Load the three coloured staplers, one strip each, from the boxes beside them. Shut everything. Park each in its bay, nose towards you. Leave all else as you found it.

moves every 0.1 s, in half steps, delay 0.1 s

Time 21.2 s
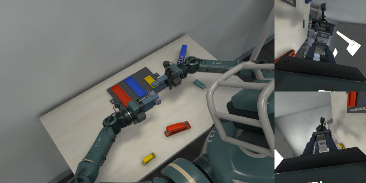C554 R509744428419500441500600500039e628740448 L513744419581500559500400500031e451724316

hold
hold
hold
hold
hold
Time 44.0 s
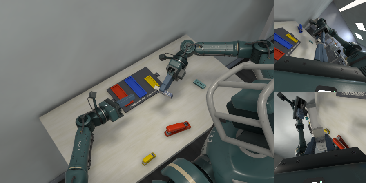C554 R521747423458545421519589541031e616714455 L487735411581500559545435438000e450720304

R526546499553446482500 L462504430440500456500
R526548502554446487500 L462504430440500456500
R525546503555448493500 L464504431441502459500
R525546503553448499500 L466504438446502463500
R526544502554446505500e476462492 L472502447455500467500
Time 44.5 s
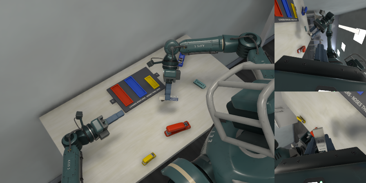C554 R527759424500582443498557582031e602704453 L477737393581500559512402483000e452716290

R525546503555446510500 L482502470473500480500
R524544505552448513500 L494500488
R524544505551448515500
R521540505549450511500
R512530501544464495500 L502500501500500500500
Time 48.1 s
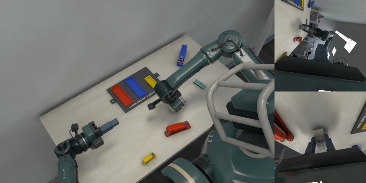C554 R537776427539587529441500581031e576695441 L474737388581500559500400500000e453715287

R473496480517500477500
R487504491
R500508497501500498500
R508508506495500506500
R510506507493500510500
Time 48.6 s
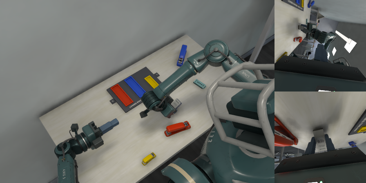C554 R534777424546582534441500581031e569697436 L474737388581500559500400500000e453715287

R509502509492500511500
R510502507492500511500
R511502508493500510500
R511502508494500508500
R510502507495500506500
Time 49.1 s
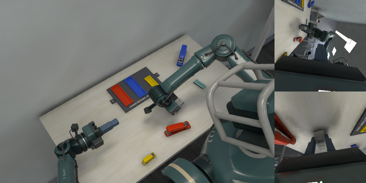C554 R537777426539588528441500581031e576696441 L474737388581500559500400500000e453715287

R508502506496500505500
R506502505498500503500
R503502502
hold
hold
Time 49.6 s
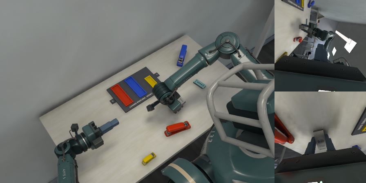C554 R538778427536589526441500581031e579696443 L474737388581500559500400500000e453715287

hold
R494494498497510508500 L519514514514504518500
R489490495494520515500 L539528528530508537500e493504527
R483492493492530521500 L552538541540510547500e491506536
R480498490491534526500 L555540543543510549500e492508539
R475502489490538527500 L555542543544512552500
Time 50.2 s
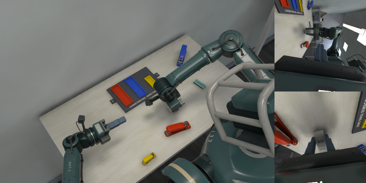C554 R535776426527595515458497591031e584696446 L484744395583511555529408474000e451716294

R475502489490538527500 L555540543544512552500
R475502489489538529500 L554542545544510552500
R476502492492536529500 L554542545544510552500
R482506494493528522500 L554540545544510552500
R489512495495518514500 L554540545544512552500
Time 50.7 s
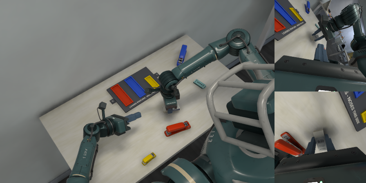C554 R529777423507600502489499599031e592698450 L498755407579529554560447440000e451720304

L551540545544512552500e500508544
R499504502 L550540547542510551500e500504547
L548538543535508540500
R500500500 L544536537526506529500
L540532534513502517500
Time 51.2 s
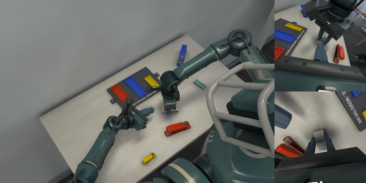C554 R528779423504600500493500600031e592699450 L511765419570540559566496425000e451723317

L536530532504500508500
L530526527
L525524521500500500500
L517516515
L511510508
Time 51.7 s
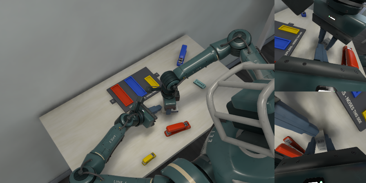C554 R528778423504600500493500600031e592699450 L519771425569541560566500424000e453727326

hold
hold
hold
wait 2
L508502503
L514504505
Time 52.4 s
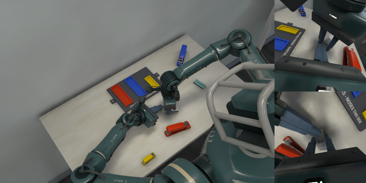C554 R528778423504600500493500600031e592699450 L520772426569541560566500425000e453727327

L515508503
L507510500
L503508500
hold
hold
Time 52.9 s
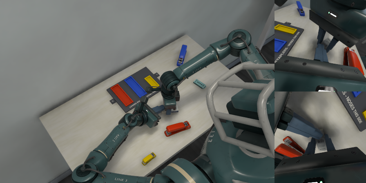C554 R528779423505600500493500600031e592699450 L522773426569541560566500425000e454728328

hold
R504498501
R509498501500500497500
R514498501501500496500
R517498500501500496500 L500504500
R520500500501500496500
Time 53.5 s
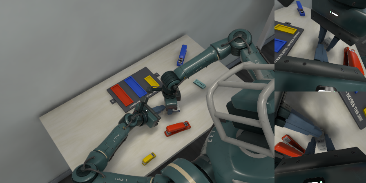C554 R531778423507600501493500600031e593699450 L522774426569541560566500425000e454728328

R520500503 L500502500
R522500501500500497500 L500502500
R522500501500500497500 L500502500
R519500501
R514500501
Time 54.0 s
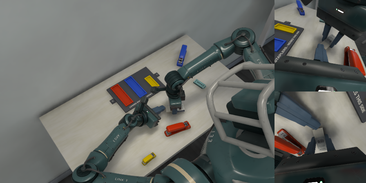C554 R536778424509600501493500600031e597698451 L522774426569541560566500425000e454729328

L500500500
hold
hold
R500500500501500491500 L508500499
R500502500502500484500e467494488 L518498499
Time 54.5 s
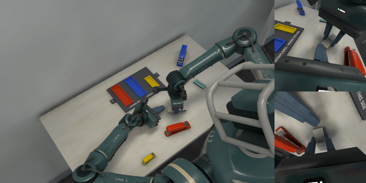C554 R537778424511599501493500600031e596698451 L522774426569541560566500425000e454728328

R498502499500500480500 L523498499
R498500499501500481500 L521498498
R498500499501500488500 L518500499
L516502499
L512504501
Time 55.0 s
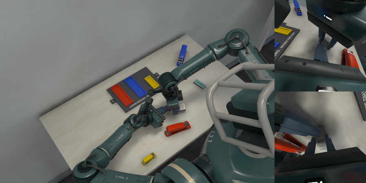C554 R537779424524597502493500600031e589698449 L527774426569541560566500425000e455727331

L509506501
hold
hold
hold
R500500500
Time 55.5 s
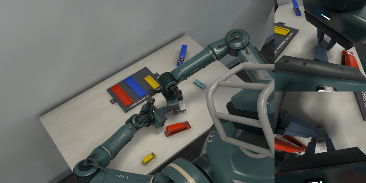C554 R537779424523597502493500600031e590698449 L528775426569541560566500425000e455728332

hold
R504500501500500503500 L500504500
R510502503500500507500
R516502502499500512500
R516502502499500512500
R517500500500500510500
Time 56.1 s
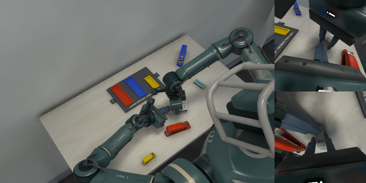C554 R540779424516599501493500600031e596697451 L528775426569541560566500425000e455728332

R517500500500500507500
R517500500500500507500 L501504498
R516500502500500507500
R515500503
R510500503
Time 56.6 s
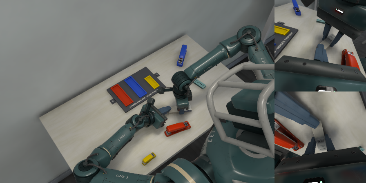C554 R544779424510599501492500600031e602697453 L529775426569541560566500425000e455728332

hold
R502500501
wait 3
R502500501
R506500502
R509500501
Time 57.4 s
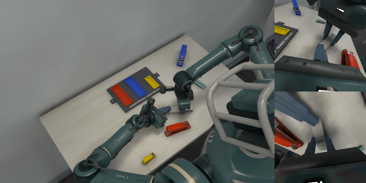C554 R545779424510599501492500600031e604697453 L529775426569541560566500425000e455728332

R509500501
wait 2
L497502500
hold
R500500500499500502500
hold
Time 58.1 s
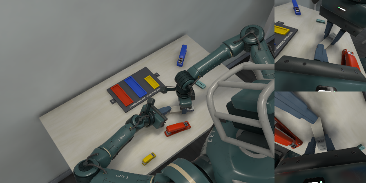C554 R546779424510599501493500600031e605697453 L529775426569541560566500424000e455728332

hold
R500500500
L496498499
L487480498
L477460498
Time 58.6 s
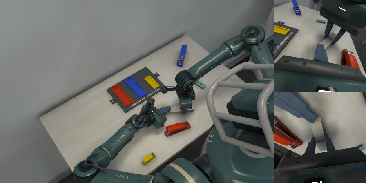C554 R546779424510600500493500600031e605697453 L528774426569541560566500425000e455727331

R500500500501500508500 L471444496
R497498500500500517500 L467438488
R497498500499500522500 L459426478e484450458
R498498499497500520500 L455420467498500496500e485450447
R507498500498500516500 L456432465489498487500e489468445
